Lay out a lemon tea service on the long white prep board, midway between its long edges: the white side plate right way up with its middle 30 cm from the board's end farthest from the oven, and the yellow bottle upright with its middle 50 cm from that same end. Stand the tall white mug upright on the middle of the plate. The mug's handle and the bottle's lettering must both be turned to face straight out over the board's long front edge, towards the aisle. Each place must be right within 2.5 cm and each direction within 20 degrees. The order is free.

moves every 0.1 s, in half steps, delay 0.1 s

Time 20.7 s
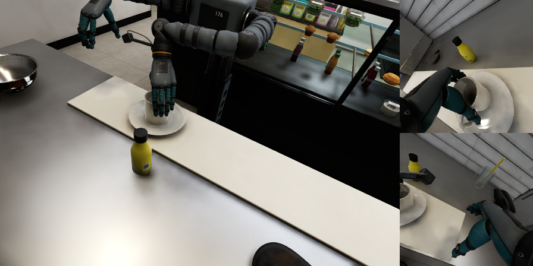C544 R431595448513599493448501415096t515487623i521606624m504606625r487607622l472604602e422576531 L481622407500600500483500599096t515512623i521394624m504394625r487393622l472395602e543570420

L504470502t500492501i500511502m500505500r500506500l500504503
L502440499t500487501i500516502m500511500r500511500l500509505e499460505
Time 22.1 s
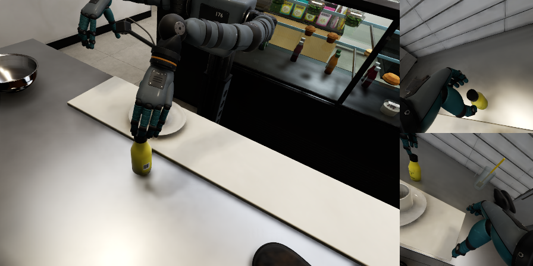C544 R431595448513599493448501415096t515487623i521606624m504606625r487607622l472604602e422576531 L477601357480598502505499600064t515492624i521414626m504413626r487413622l472411609e543565421

hold
hold
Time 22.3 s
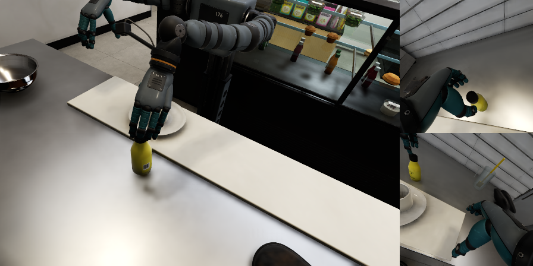C544 R431595448513599493448501415096t515487623i521606624m504606625r487607622l472604602e422576531 L476601357479598502505499600064t515492624i521414626m504413626r487413622l472411609e543565421

hold
hold
L505502504
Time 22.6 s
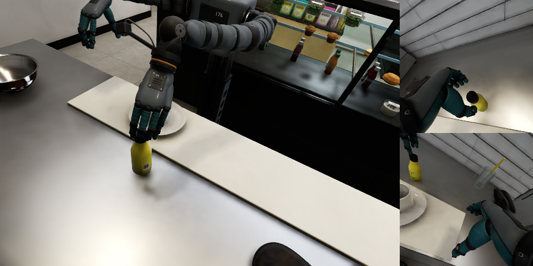C544 R431595448513599493448501415096t515487623i521606624m504606625r487607622l472604602e422576531 L477601357479598501504500600064t515493624i521414626m504413626r487413622l472411609e543565421

L506502506
hold
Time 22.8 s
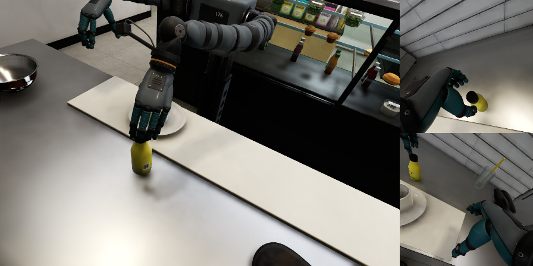C544 R431595448513599493448501415096t515487623i521606624m504606625r487607622l472604602e422576531 L476601357479598501504500600064t515493624i521414626m504413626r487413622l472411609e543565421

hold
hold
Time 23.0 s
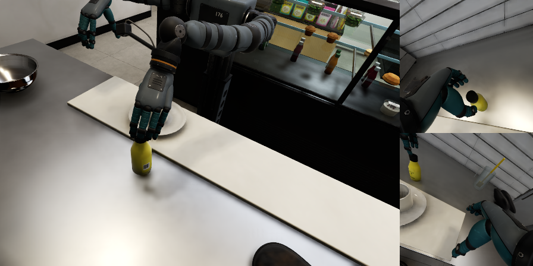C544 R431595448513599493448501415096t515487623i521606624m504606625r487607622l472604602e422576531 L477601357479598501504500600064t515493624i521414626m504413626r487413622l472411609e543565421

L505516504t500498500i500502500m500503500r500502500l500501500
L505530504t500496500i500504500m500505500r500505500l500503500
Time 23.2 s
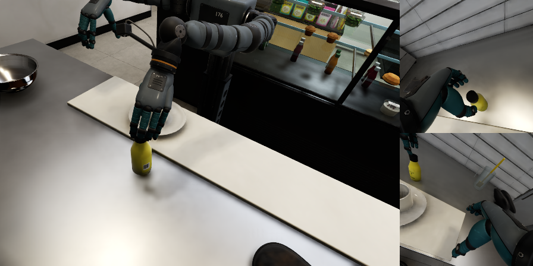C544 R431595448513599493448501415096t515487623i521606624m504606625r487607622l472604602e422576531 L477602357479598501504500600064t515492624i521414626m504413626r487413622l472411609e544566420

L504536502t500496500m500505500l500504500
L504534502i500501500m500501500l500504500
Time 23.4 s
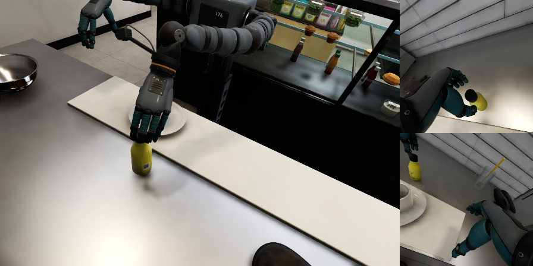C544 R431595448513599493448501415096t515487623i521606624m504606625r487607622l472604602e422576531 L477605357479598501504500600060t515491624i521416626m504415626r488415622l473413609e544567420

L505532504t500489499i500505499m500503499l500502500
L505526504t500499500i500501500m500501500
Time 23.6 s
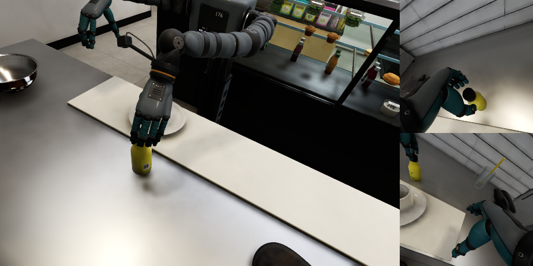C544 R431595448513599493448501415096t515487623i521606624m504606625r487607622l472604602e422576531 L476609357479598501504500600056t515489624i521417626m504418626r488417622l473415609e545569420

L505514501t500492500i500505500m500503500
Lt500504500i500499500m500499500
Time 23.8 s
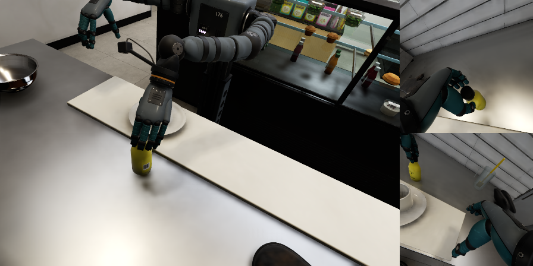C544 R431595448513599493448501415096t515487623i521606624m504606625r487607622l472604602e422576531 L476612357479598501504500600049t515483624i521420625m504419625r488418622l473416609e545571419

L505500504m500499500
Lt500505500m500499500
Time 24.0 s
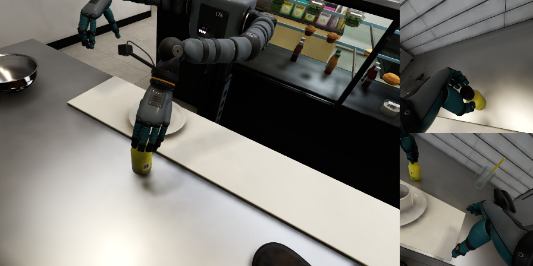C544 R431595448513599493448501415096t515487623i521606624m504606625r487607622l472604602e422576531 L477612357479598501504500600047t515483624i521421625m504420625r488418622l473416609e545571419

hold
hold
